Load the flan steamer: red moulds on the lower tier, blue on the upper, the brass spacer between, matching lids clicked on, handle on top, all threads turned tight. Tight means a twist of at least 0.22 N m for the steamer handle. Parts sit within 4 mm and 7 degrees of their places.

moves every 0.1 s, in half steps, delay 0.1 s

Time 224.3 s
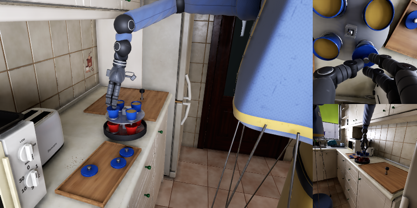C522 R453603489481598491502491400001t500487676i515516678m485505676e533486578

Rt500510496i500488496m500496499
R503508497t500511495i500486495m500496498
R503516497t500510496i500487495m500497499
R503522497t500508497i500488496m500499500
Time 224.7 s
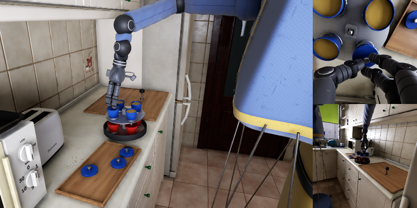C522 R453603489481598491502491400000t500488675i515517678m485502675e533486578

R504526499t500508497i500489497
R506528498t500510496i500487496m500498499
R506532498
R508534497
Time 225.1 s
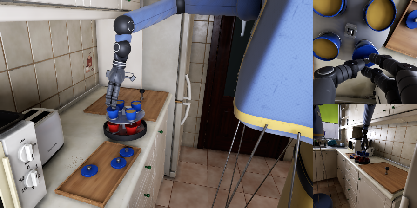C522 R452604490481598490502490400000t500489675i515517677m485502675e533487578

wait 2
R507530495
R507522495
R507512495
R507504495
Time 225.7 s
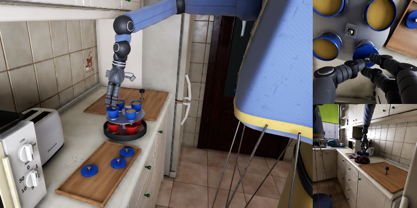C522 R452604490482598490502490400000t500489674i515518677m485502675e533487578

R507498495
R505494496
R505494496t500510496
hold
